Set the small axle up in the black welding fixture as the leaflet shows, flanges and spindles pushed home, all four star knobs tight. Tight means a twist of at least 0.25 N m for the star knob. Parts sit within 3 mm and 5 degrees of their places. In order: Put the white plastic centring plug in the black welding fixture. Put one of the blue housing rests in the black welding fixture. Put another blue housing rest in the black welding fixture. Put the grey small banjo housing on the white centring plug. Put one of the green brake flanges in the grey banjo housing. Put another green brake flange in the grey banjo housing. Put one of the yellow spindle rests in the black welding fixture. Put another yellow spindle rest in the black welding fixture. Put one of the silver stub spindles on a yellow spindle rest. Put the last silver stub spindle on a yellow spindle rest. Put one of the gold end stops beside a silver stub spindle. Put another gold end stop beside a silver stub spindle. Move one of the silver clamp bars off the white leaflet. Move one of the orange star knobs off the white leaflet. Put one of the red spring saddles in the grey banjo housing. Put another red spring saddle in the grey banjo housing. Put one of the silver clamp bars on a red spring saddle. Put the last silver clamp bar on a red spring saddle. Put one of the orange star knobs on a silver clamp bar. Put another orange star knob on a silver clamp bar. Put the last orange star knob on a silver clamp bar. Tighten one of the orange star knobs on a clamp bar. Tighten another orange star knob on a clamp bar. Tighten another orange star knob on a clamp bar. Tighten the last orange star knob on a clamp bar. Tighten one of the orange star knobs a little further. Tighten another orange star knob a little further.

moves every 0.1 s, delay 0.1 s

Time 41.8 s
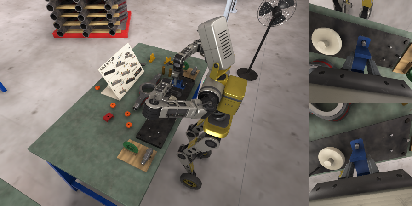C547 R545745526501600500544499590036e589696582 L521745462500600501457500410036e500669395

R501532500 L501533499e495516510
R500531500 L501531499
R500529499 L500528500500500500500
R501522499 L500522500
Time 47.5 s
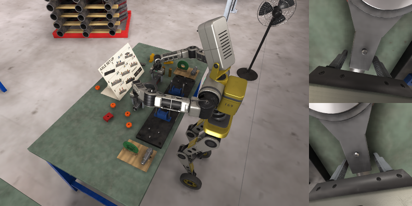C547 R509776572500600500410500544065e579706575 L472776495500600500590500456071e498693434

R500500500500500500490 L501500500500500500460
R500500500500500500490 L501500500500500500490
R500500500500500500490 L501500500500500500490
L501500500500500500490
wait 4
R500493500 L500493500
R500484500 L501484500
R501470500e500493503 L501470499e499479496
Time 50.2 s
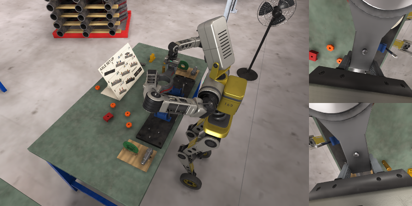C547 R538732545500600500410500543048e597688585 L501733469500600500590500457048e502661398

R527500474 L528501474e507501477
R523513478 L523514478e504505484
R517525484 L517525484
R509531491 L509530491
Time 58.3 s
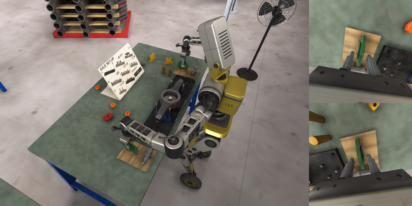C547 R569753607500600500544500590038e638691585 L467753395500600500543500590038e525685354

hold
R500500500500500500462 L500500500500500500462
hold
hold
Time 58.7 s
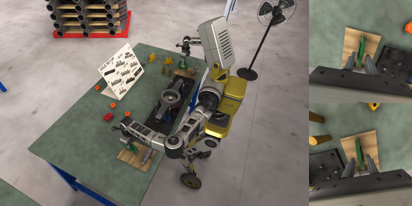C547 R569754607500600501544499590018e638691585 L467754395500600500543500590015e525685354

hold
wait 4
R500490500 L500490500
R500479499 L501479501
R498465495 L504465506
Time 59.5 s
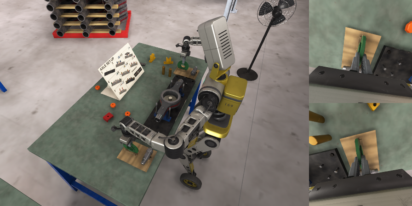C547 R569753607501600500543499590008e638691585 L467753395500600500543500590008e525685354

R498458486 L510458511
R495465471 L519465522
R493480458 L528479531
R492491451499500500500 L534491536
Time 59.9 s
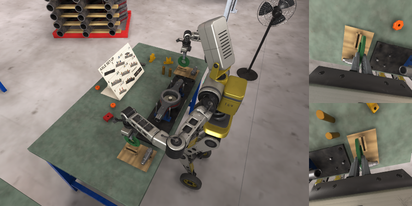C547 R568738600500600501544499590008e638689585 L471738401500600500543500590008e526684353

R491496449e493497502 L535496538e495492506
R491498449e489498503 L535498538500500499500
R491498449e485500504 L534498538
R492499449e479501504 L535499537
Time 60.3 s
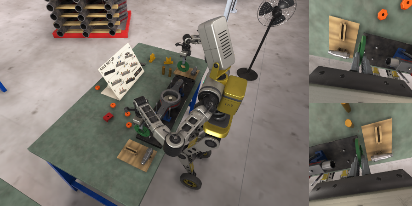C547 R564736575500600500544500590008e634689587 L488736419500600499543501590008e522680357

R492501450e475499506 L535500537
R492508452 L533508536
R493515458 L529515532
R496519473 L519520521
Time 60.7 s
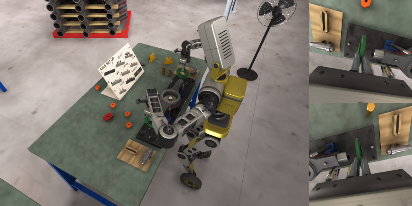C547 R561738556500600500544500590008e625689588 L501738434500600499543501590008e516677364

R498519487 L509519510
R500511496 L503511503
hold
R500498500 L500499499
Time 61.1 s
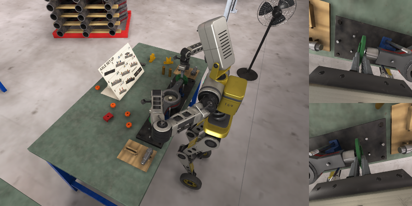C547 R560746548500600500544500590008e620692588 L506746440500600500543500590008e511677369

R500498500
hold
R499498498500501500500 L502498502
R499499496499501499500 L503498504500501499500e498494503
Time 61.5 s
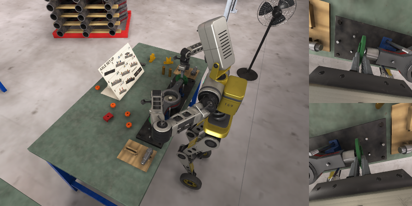C547 R559746548500600500544500590008e620692588 L506746439500600500543500590008e511677369

R498499495 L503498505
R498498495500500500500 L502498505
R498497494 L503498505
R498498494 L503498505
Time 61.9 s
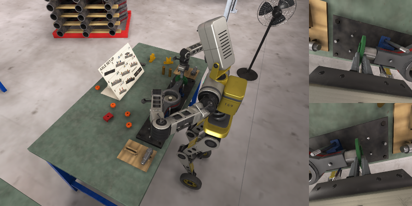C547 R559746547501600499544500590008e617692588 L507746441501600500544500590008e510676371

R498498495 L503498505501500500500
R499498498
hold
hold
